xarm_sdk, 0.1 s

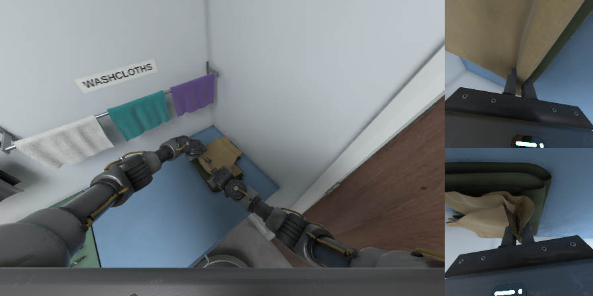R 563 40 865, 56 22 -80, -60 77 -21, 11. L 695 142 865, 47 4 -88, -59 76 -28, 11. Base. Head 0 50. Camera 127 -1 1622, 64 0 -77, 0 -100 0
right.set_servo_cartesian([563.5, 39.8, 865.3, -165.4, 34.3, -133.4])
right.set_gripper_position(85)
left.set_servo_cartesian([695.5, 141.6, 864.6, -162.4, 22.0, -135.3])
left.set_gripper_position(84)
base.move(0.0, 0.0, 0.0)
head.move(0.0, 50.5)

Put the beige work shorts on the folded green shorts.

right.set_servo_cartesian([562.7, 40.6, 864.7, -165.7, 34.0, -133.6])
right.set_gripper_position(48)
left.set_servo_cartesian([695.6, 142.3, 864.2, -162.7, 22.2, -135.4])
left.set_gripper_position(51)
base.move(0.2, 0.0, 0.0)
